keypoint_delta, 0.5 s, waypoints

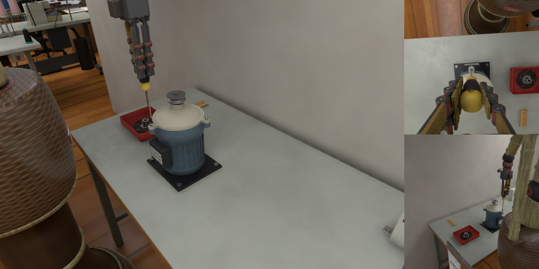R -168 249 700, 0 100 0, -60 0 80, 31. Base. Camera 623, -3 55 83, 100 5 0

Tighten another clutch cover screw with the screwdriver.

R502493498487500545509500456 B500500500
